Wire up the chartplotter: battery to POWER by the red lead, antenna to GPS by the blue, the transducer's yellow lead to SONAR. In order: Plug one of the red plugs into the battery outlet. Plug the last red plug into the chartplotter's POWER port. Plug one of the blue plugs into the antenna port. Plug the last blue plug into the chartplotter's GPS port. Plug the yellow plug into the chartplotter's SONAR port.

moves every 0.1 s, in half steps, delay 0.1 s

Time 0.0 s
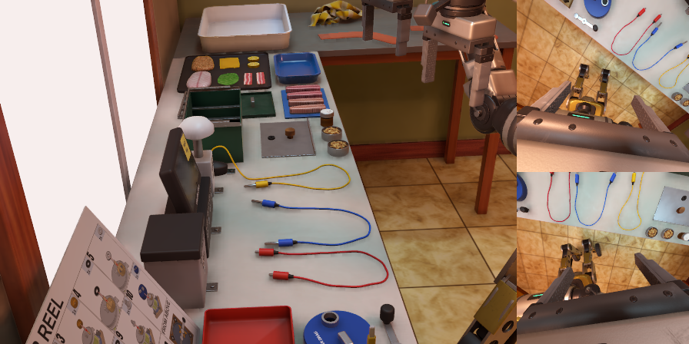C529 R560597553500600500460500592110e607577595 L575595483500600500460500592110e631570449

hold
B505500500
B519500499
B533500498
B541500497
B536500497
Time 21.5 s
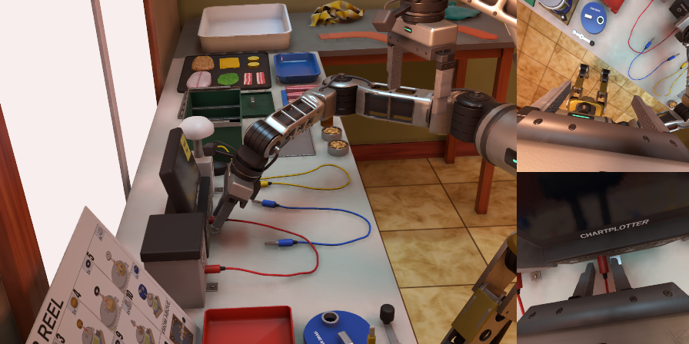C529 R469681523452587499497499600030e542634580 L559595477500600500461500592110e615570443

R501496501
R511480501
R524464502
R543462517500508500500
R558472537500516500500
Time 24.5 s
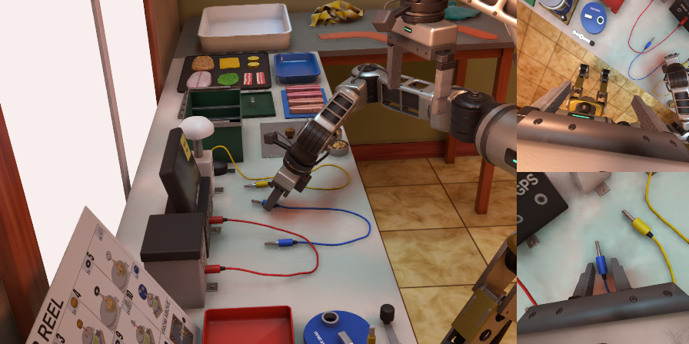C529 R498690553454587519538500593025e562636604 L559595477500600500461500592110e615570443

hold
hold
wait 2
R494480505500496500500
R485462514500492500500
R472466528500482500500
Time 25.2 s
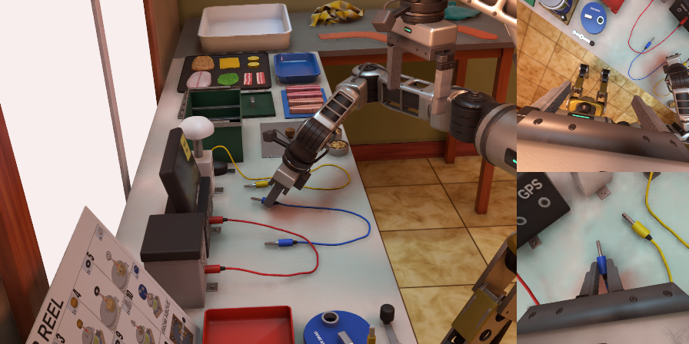C529 R496685555453587517533500594015e563636605 L559595477500600500461500592110e615570443

R461482541500474500500
R457490548500470500500
R455490546500470503500
R455490546501470501500
R458492543500472500500
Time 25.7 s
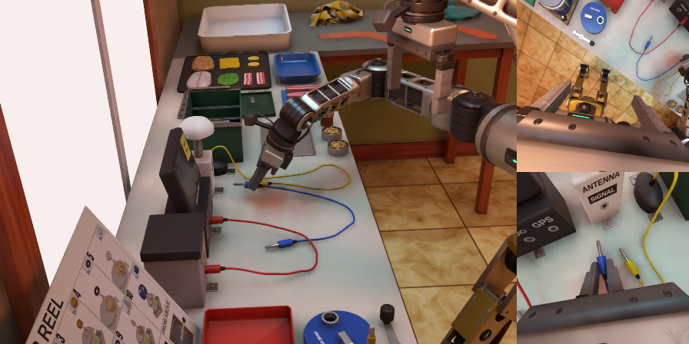C529 R485683566450587505510500600015e569635609 L559595477500600500461500592110e615570443

R470494533500478500500
R482496519501486501500
R491498508
R496500504500498500500
hold
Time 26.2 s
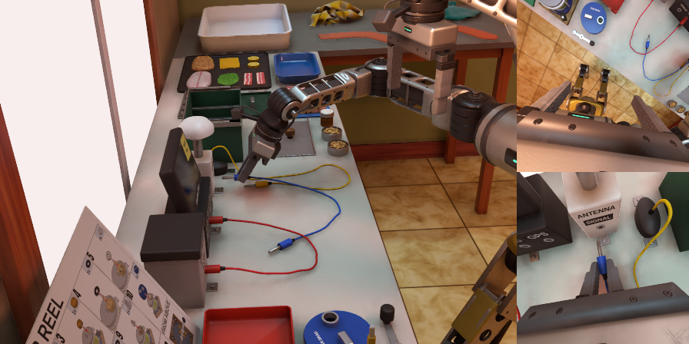C529 R481682571450586499498500600015e570635610 L559595477500600500461500592110e615570443

hold
hold
R491498508
R484494515
R480494513500498500500
R481496509
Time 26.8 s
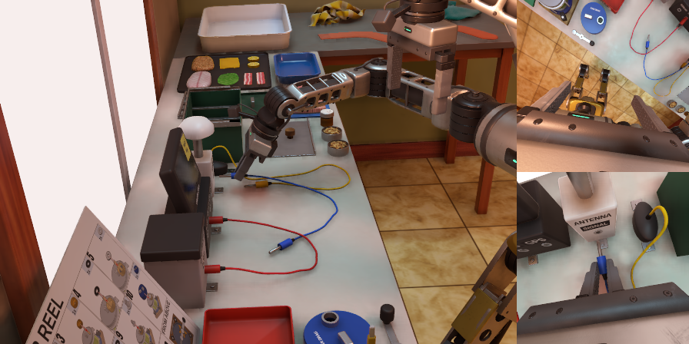C529 R478681573450587499497500600015e569635609 L559595477500600500461500592110e615570443

R481500503
R480500499
R479500498500500503500
R477500499e486492491 Le500500500
R475500499500500503500
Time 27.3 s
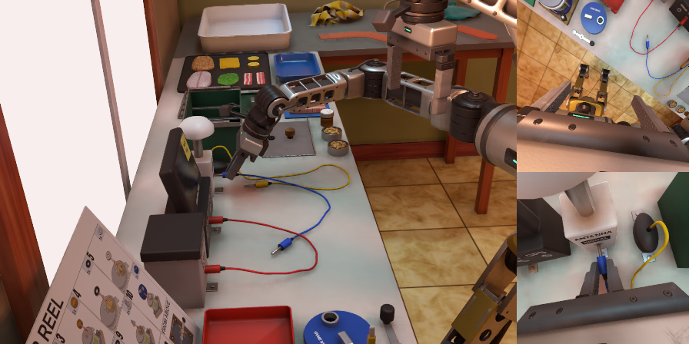C529 R472681574449586499497500600015e565635607 L559595477500600500461500592110e615570443

R473500497500500503500
R470500497500500506500
R469500496
R463500496
R461500495
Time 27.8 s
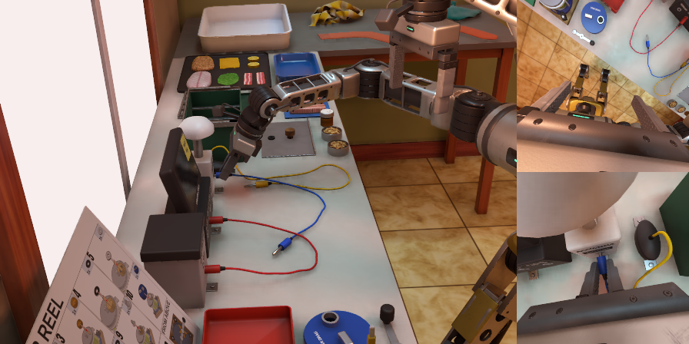C529 R469681574450586499498500600015e561634604 L559595477500600500461500592110e615570443

R462500494500500508500
R463500496
R462500494
hold
hold
R478500496500500506500
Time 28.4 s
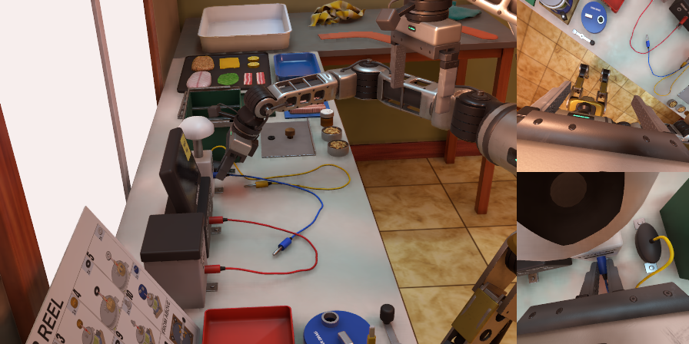C529 R468681574451587500498499600015e560634603 L560595477499600500461500592110e615570443

R490500498499500501500
R499500499499500501500
R501500499
R503500497
hold
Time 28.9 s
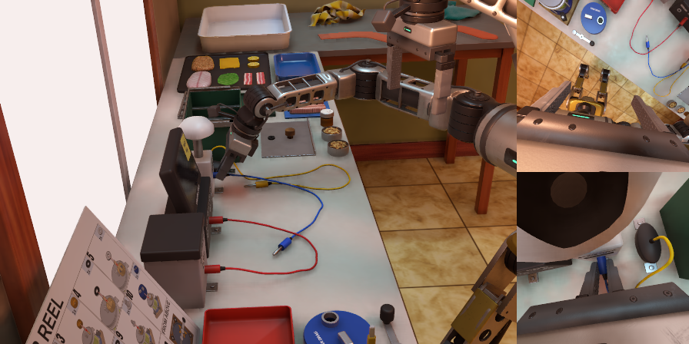C529 R468681574451587500498499600015e561634603 L558595477500600500461500592110e615570443

R504500499
hold
R503500497
R501500499
R499500499501500499515
hold
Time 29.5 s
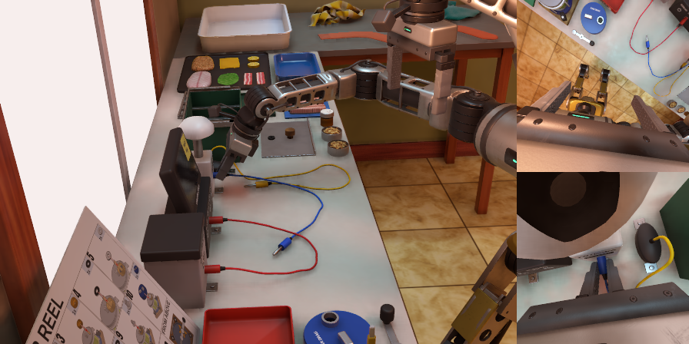C529 R468681573451587500498499600023e561634603 L559595477500600500461500592110e615570443

R500500500
hold
R503496500
R513480499
R524462497499498501500
R538460479499488501500
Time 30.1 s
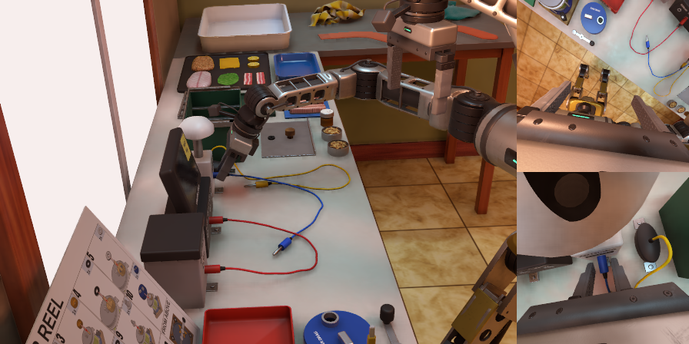C529 R470678573451587500498499600030e562633605 L559595477500600500461500592110e615570443

R547470457499478499500
R548488443499472499500
R545504434500468500500
R543510431500466500500
R544512430500466500500
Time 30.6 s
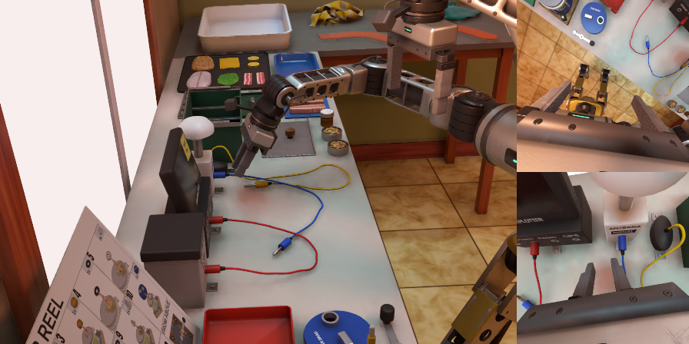C529 R482674560452587488475499597030e567634608 L559595477500600500461500592110e615570443

R544510430500466500500
R544510433499466499500
R544512433499466499500
R544512430500466500500
R544510430500466500500
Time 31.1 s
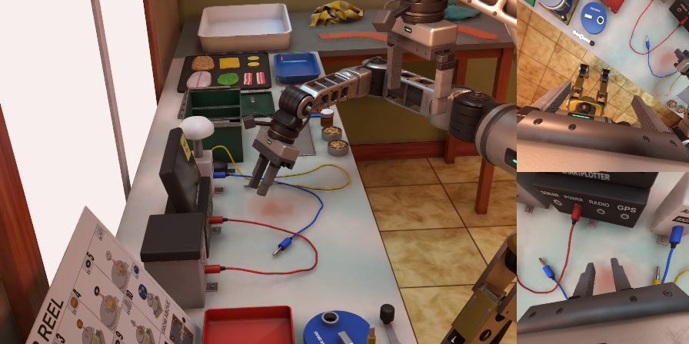C529 R493677542458587474446499584030e566634608 L559595477500600500461500592110e615570443

R546510431497466500500
R546510431497466500500
R545510434500468500500e482494486 Le500500500
R539508442500472500500
R529506455500478500500
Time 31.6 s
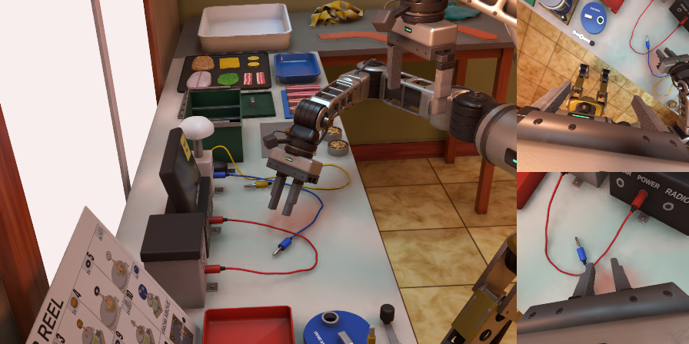C529 R506679523468587461422499563030e562634605 L559595477500600500461500592110e615570443

R518506472499486499500
R509502486499492499500
R506500495
R503500497500498500500
hold
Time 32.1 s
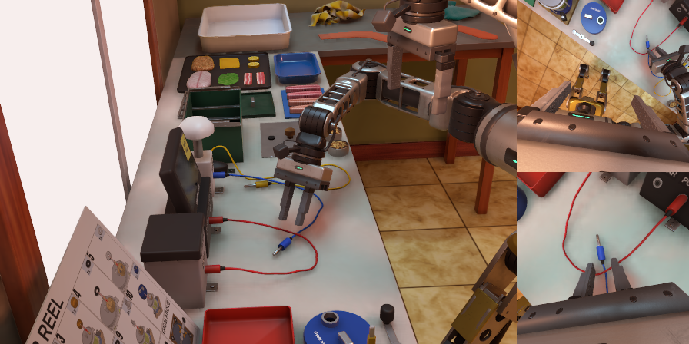C529 R509680518472587459418500557030e561634603 L559595477500600500461500592110e615570443

hold
R495516491
R492530483500502500500
R490536480
R488534481
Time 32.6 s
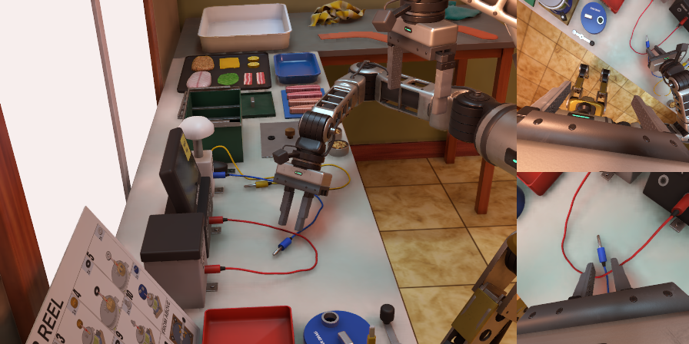C529 R508684516472587459418500557030e558635601 L559595477500600500461500592110e615570443

R489530485
R492524488
R496514493
hold
hold
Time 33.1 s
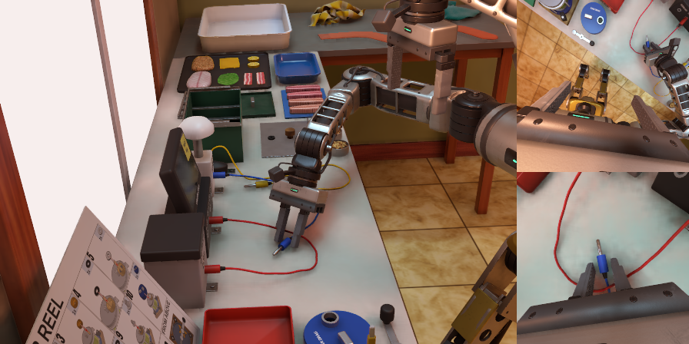C529 R506690513472587459418500557030e556636599 L559595477500600500461500592110e615570443

R500500500500500500470
hold
hold
hold
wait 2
R490494501500510500500
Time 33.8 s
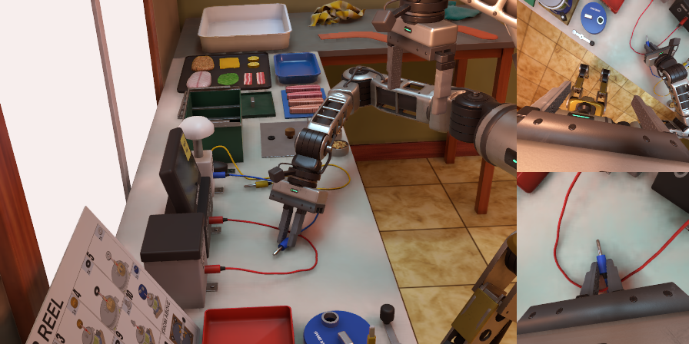C529 R506690513471587459418500558014e556636599 L559595477500600500461500592110e615570443

R480486499500520500500
R469476499500526500500
R462470500500530500500
R457464504499534501500
R456458505501534501500
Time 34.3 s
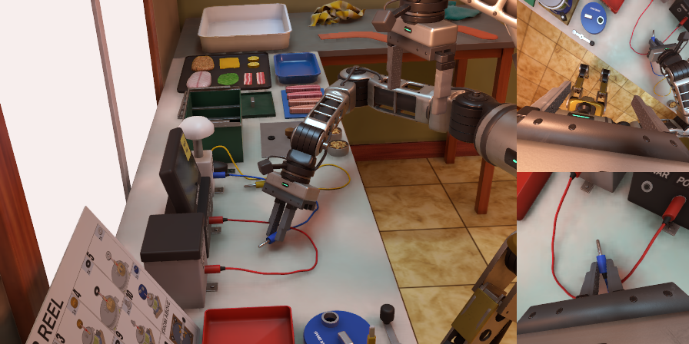C529 R498684513463587467434500575015e552635595 L559595477500600500461500592110e615570443

R456456508501532501500
R458460514500532500500e487480482
R463468525500534500500
R471474540500534500500
R482486557500532500500
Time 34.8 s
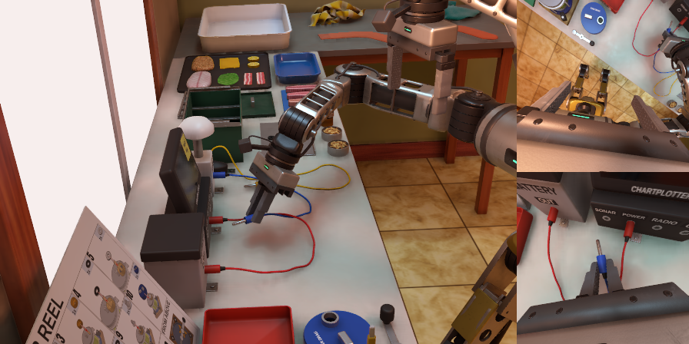C529 R488674518454587480460500592015e549631592 L559595477500600500461500592110e615570443

R488494573500532500500
R494500582500534500500
R496504585500534500500
R492518580500530500500
R484532571501526501500
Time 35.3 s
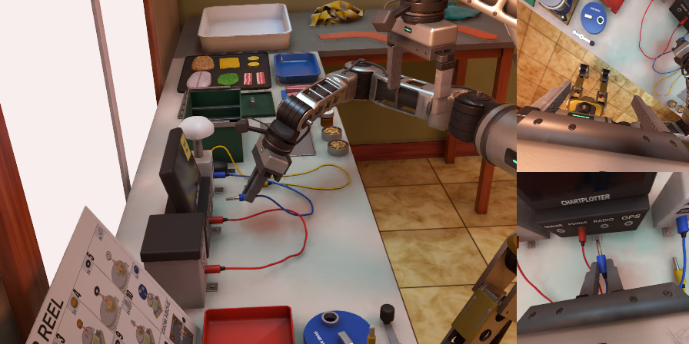C529 R485675539450587494489500599015e556632600 L559595477500600500461500592110e615570443

R481538547503518500500
R482534525500510500500
R488520508
R496508504500500500500
hold
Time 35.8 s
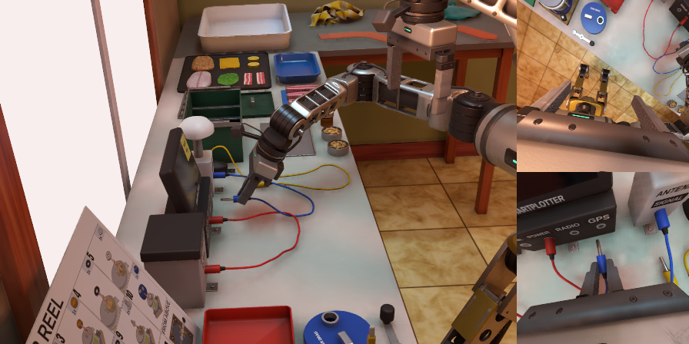C529 R482682546450586499498500600015e557634601 L559595477500600500461500592110e615570443

R500500500
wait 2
R490498507
R481496515
R478496512
R480496508
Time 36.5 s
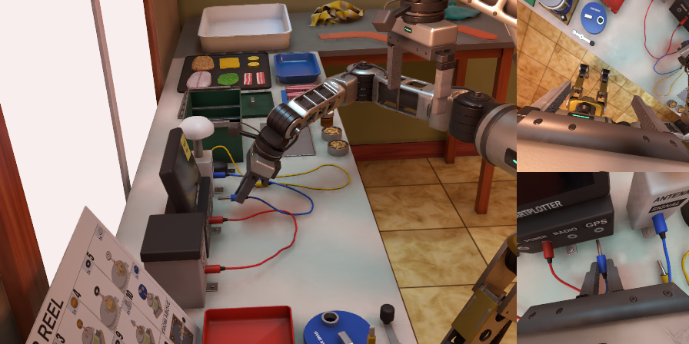C529 R479681548450587499498500600015e557634600 L559595477500600500461500592110e615570443

R480498502
R482500501499500501500
R479502500
R475500499500500503500
R475500499501500504500
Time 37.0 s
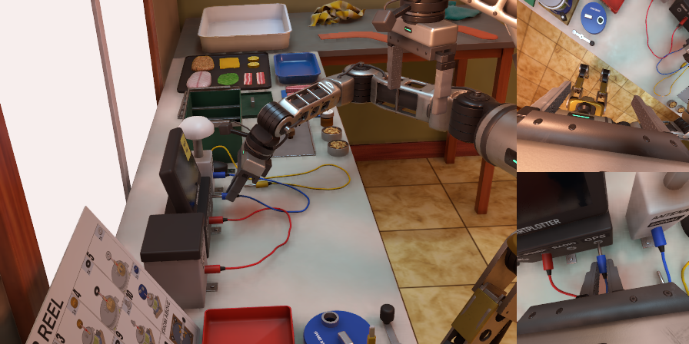C529 R474681549450586498498500600014e555634598 L559595477500600500461500592110e615570443

R472500499500500506500
R466500498
R465500500500500506500e486496485
R459500500e486496485
R456502499500500508500e491496487
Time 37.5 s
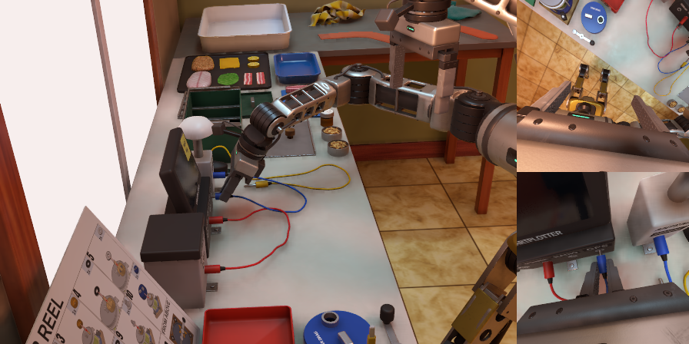C529 R469681549450586499498500600015e552633595 L559595477500600500461500592110e615570443

R463500498
R462500500
hold
hold
R477500499500500506500
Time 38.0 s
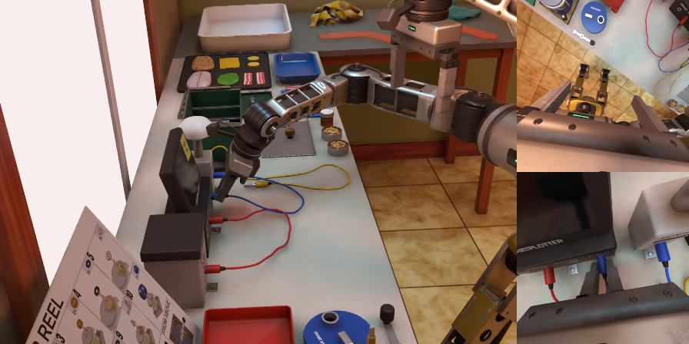C529 R469681549451587499498499600014e551633594 L560595477499600500461500592110e615571443

R490500498499500501500
R499500499499500501500
R503500497
R503500497
hold
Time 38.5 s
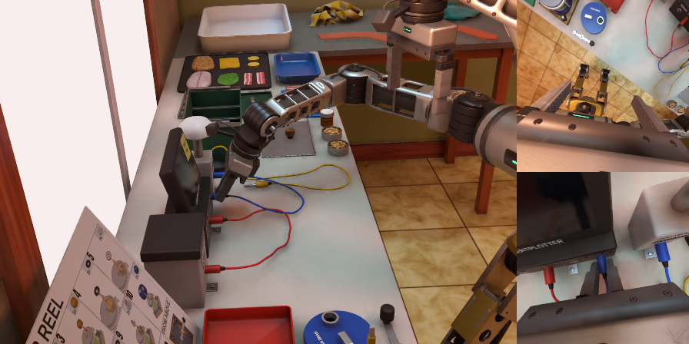C529 R469681549451587499498500600014e552633595 L558595477500600500461500592110e614571443

hold
R500500497
R499500499500500500516
hold
hold
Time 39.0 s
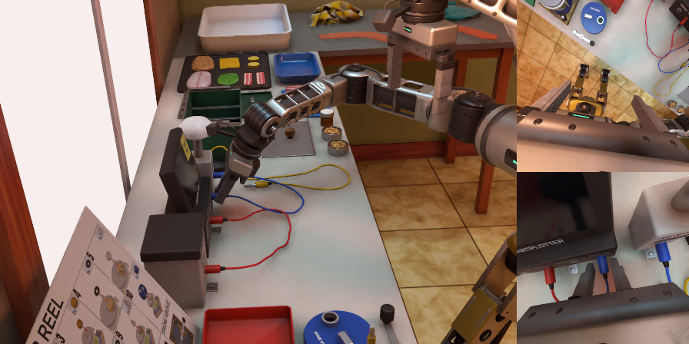C529 R469681548451587499498500600030e552633594 L559595477500600500461500592110e615571443

hold
R503498500
R514480501
R527460505
R543458523500496500500
R556472546500494500500
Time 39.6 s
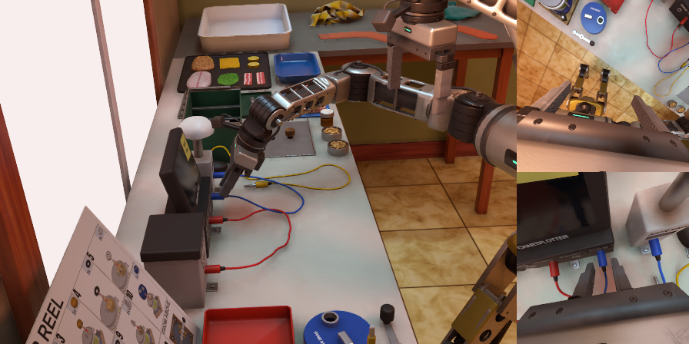C529 R474675550451587499497499600030e555632599 L559595477500600500461500592110e615571443

R563494569500492500500
R564508579500490500500
R566516584500488500500
R564516582499490501500
R560516578499490499500
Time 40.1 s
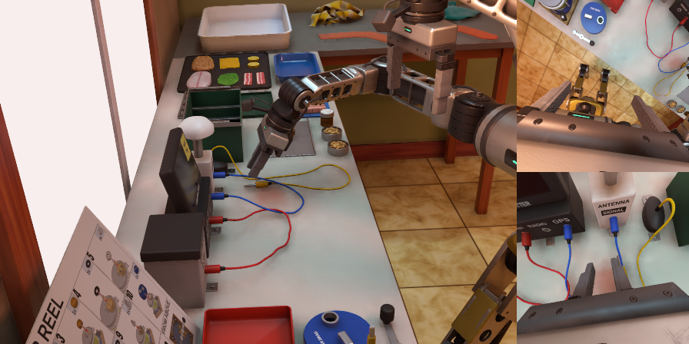C529 R491676571450586494488500599030e578636614 L559595477500600500461500592110e615571443

R552514569499492499500
R535508547500494500500
R519504523
R508502509
R504502504
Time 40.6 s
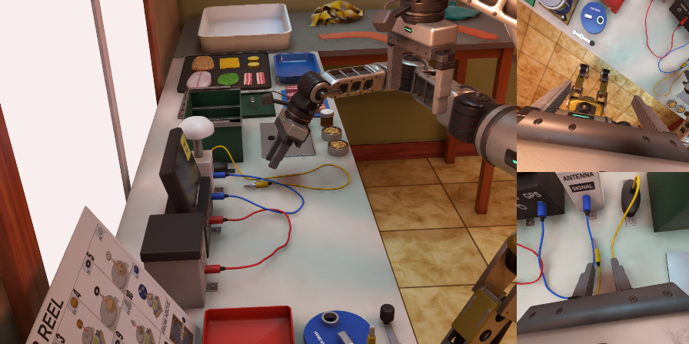C529 R500678582451587492483500599030e591637618 L559595477500600500461500592110e615571443

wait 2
R500500500
hold
R497502500500498500496
R483504502
R467510503500496500500
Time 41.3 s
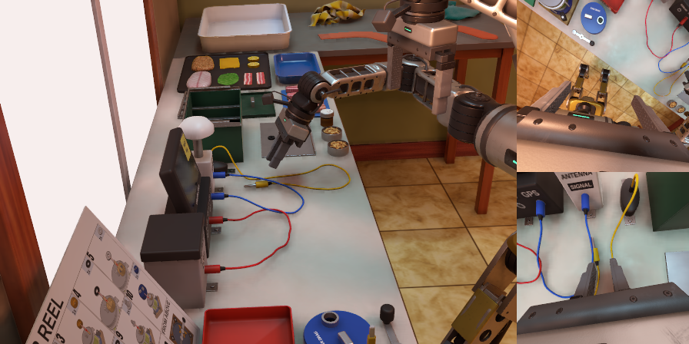C529 R497679582451587491482500598026e590637618 L559595477500600500461500592110e615571443

R455516504
R452522504
R464526503
R480530499
R495522488
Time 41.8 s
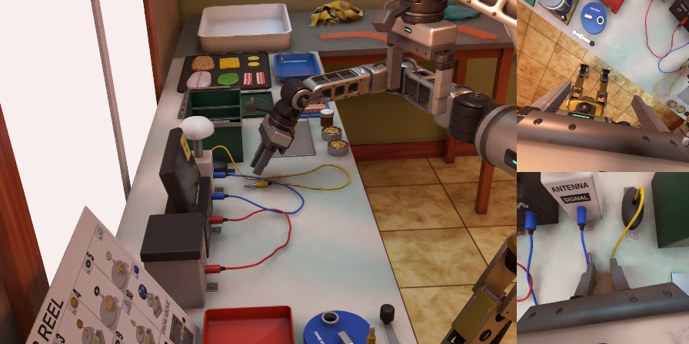C529 R489685582451587491481500598026e582636616 L559595477500600500461500592110e615571443

R502510476
R508502471
R514504471
R518512481
R519520494
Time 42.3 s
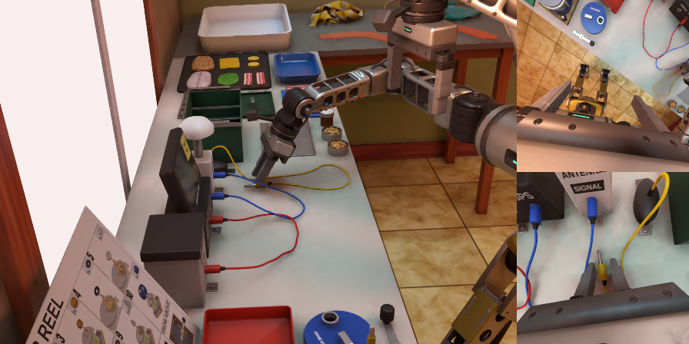C529 R491687576451587491481500598026e582636615 L559595477500600500461500592110e615571443

R515520502
R511516503
hold
hold
hold
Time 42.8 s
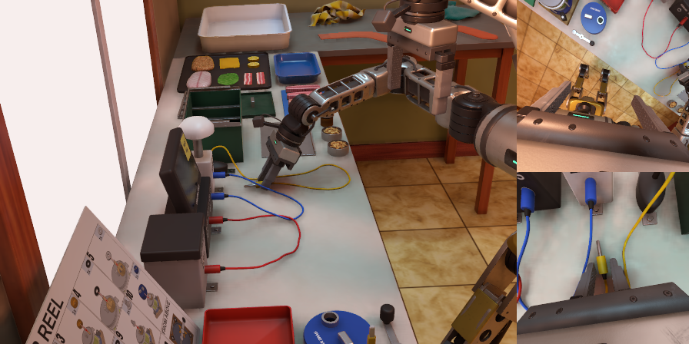C529 R494690576451587491481500598026e584636616 L559595477500600500461500592110e615571443

R500500500500500500474
hold
hold
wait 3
R514482515
R524462524e535508511 Le500498500
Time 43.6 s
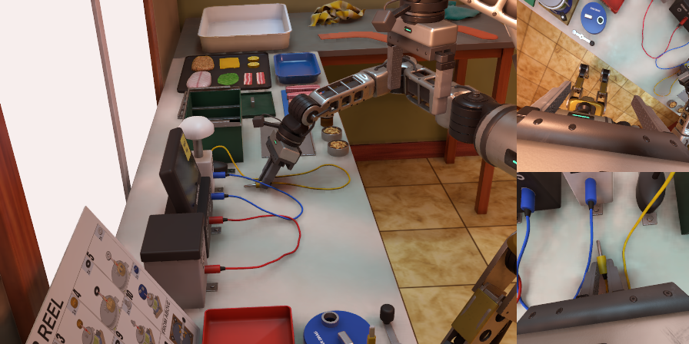C529 R495689578451587491481500598015e585636617 L559595477500600500461500592110e615571443

R525438510
R518428481500502500500
R503450441500506500500
R489478407500506500500
R482496392500506500500
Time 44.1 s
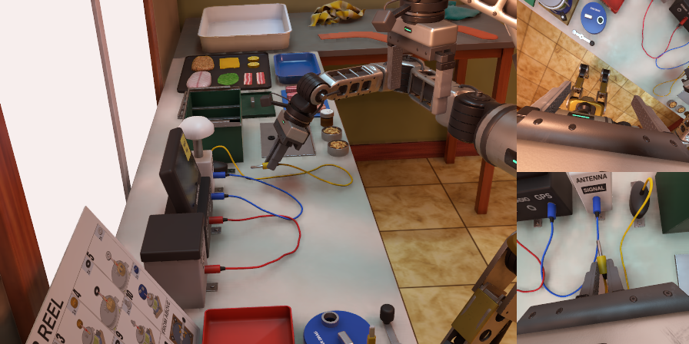C529 R497676568450586492484500599015e582636616 L559595477500600500461500592110e615570443

R482500389500506500500
R482500389499506499500
R482500389499506499500e412486442
R481498390500508500500e415484437
R481498390500508503500e417484424
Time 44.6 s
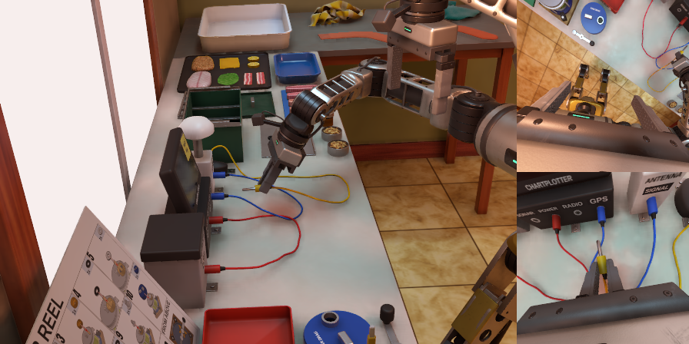C529 R493676542451587495490500599015e559632602 L559595477500600500461500592110e615570443

R482498389499506501500
R481498393500506500500
R476508400500506500500
R470518414500506500500
R468528448
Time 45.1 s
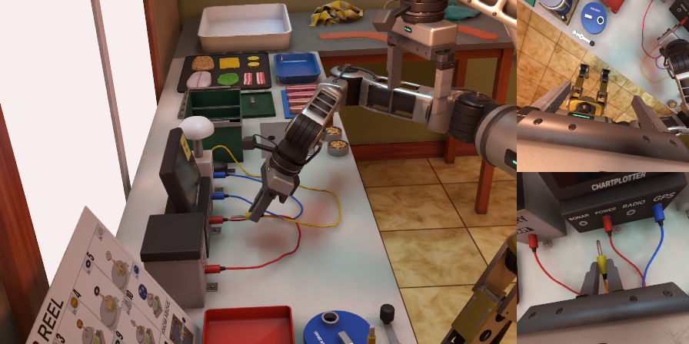C529 R488677514450587498496500600015e541631579 L559595477500600500461500592110e615571443

R471530480
R482522498
R492510500
R499502499
hold
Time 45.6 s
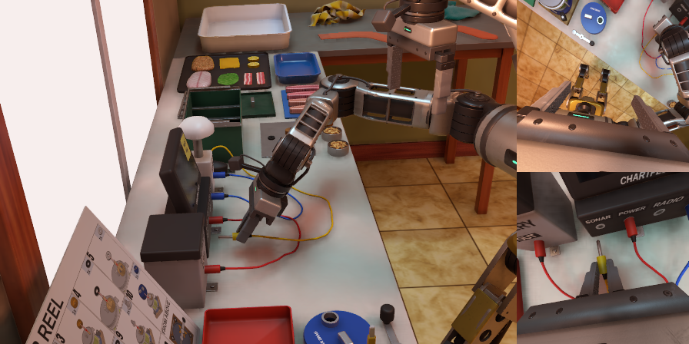C529 R482682509450587498497500600015e539632575 L559595477500600500461500592110e615571443

hold
hold
R491496508
R481492515
R478492515
R480496508
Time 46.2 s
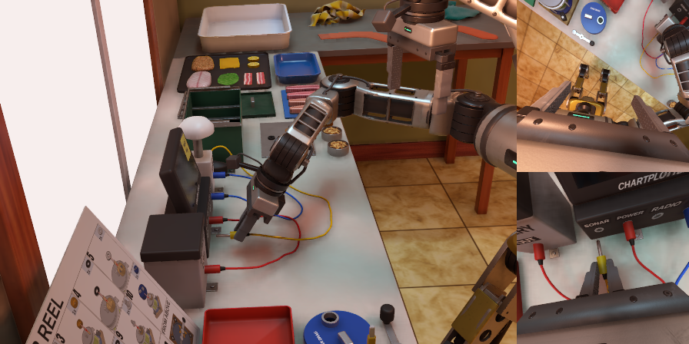C529 R480681511450587498497500600015e540632576 L559595477500600500461500592110e615571443

R481500503
R482500501499500501500
R479500500500500503500
R476500500
R473500503501502504500
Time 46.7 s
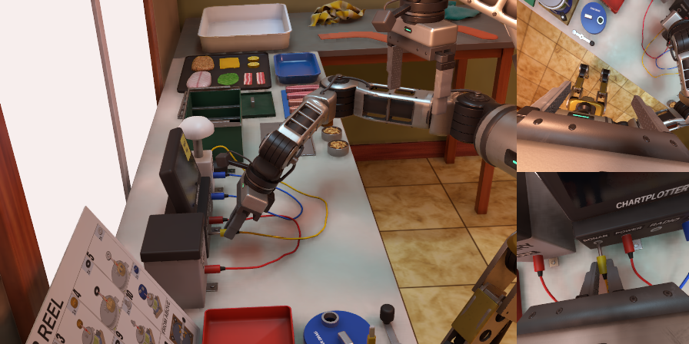C529 R474681511450586498497500600015e539632574 L559595477500600500461500592110e615571443

R473500503500502506500
R471500504
R469498507
R466498507500502506500
R467498508
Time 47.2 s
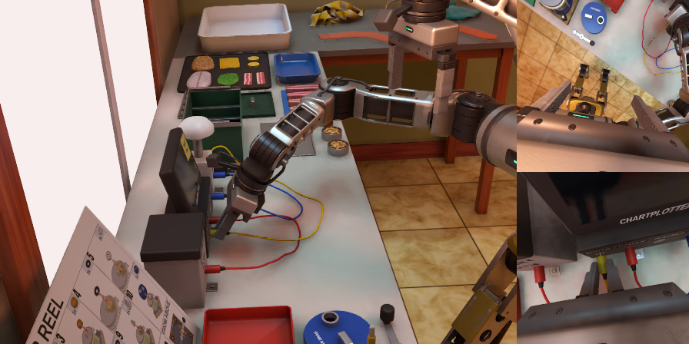C529 R470681511449586498497501600015e538633572 L559595477500600500461500592110e615571443

R467498508
R463498510
hold
R463498510
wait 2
R476498506500500506500
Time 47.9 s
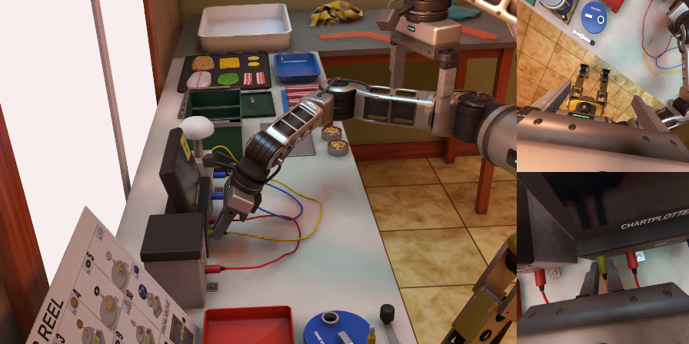C529 R469681511450587498497501600015e538633571 L560595477500600500461500592110e615571443

R489500502499500501500
R496500501
R501500501
R503500500
hold
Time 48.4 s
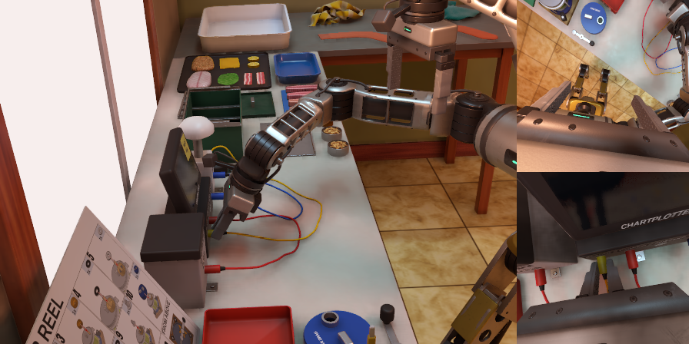C529 R469681511450586497497501600015e538633572 L558595477500600500461500592110e614571443

hold
R500500500
R499500501501500499515
hold
hold
hold
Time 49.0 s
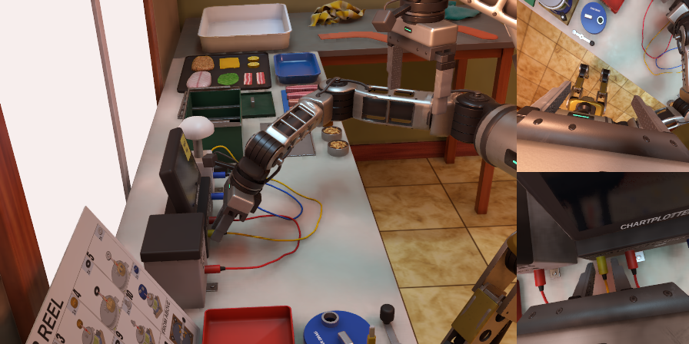C529 R469681511450587498497501600030e538633572 L559595477500600500461500592110e615571443

R501496499
R513480499
R525460501500500500530
R542448502
R557444500
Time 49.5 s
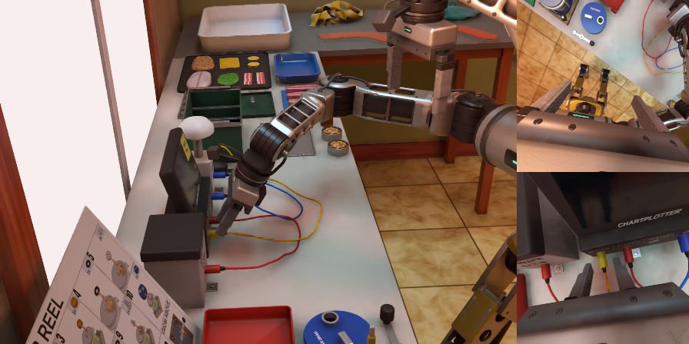C529 R474674511450587498497501600060e539630574 L559595477500600500461500592110e615571443

R568450500
R572458502e514476525
R559470503
R538482500
R518492499
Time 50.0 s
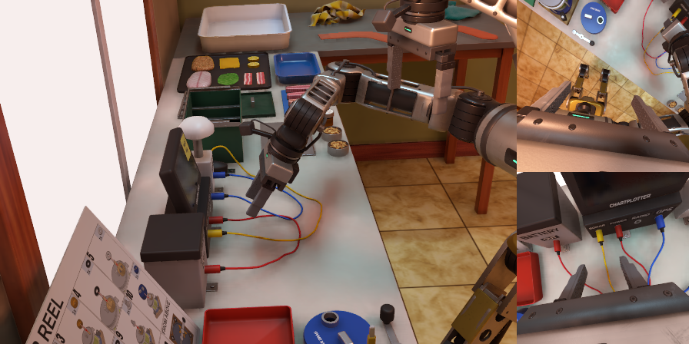C529 R490664512450586498497501600060e542625580 L559595477500600500461500592110e615570443

R508496500
hold
hold
hold
hold
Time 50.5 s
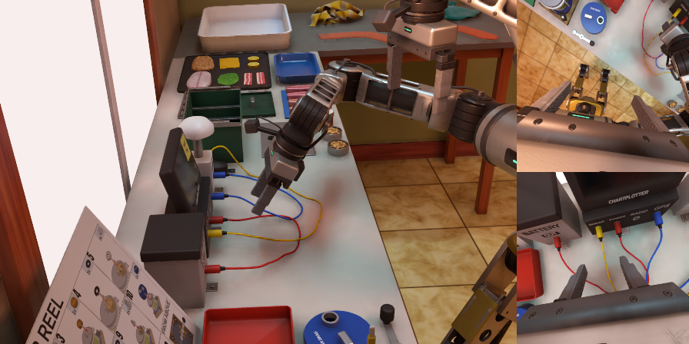C529 R491663512450587498497501600060e543625580 L559595477500600500461500592110e615570443

hold
hold
hold
hold
hold
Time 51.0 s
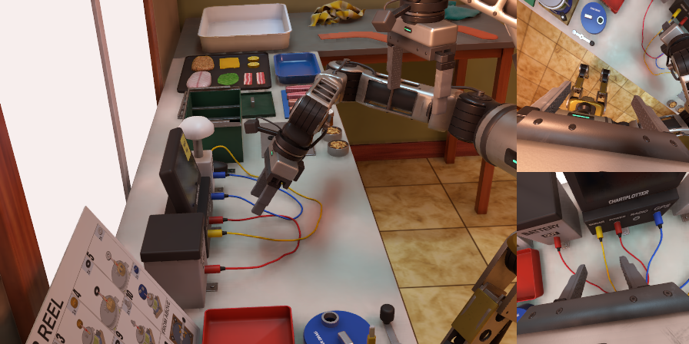C529 R491663512450587498497501600060e543625580 L559595477500600500461500592110e615570443

done
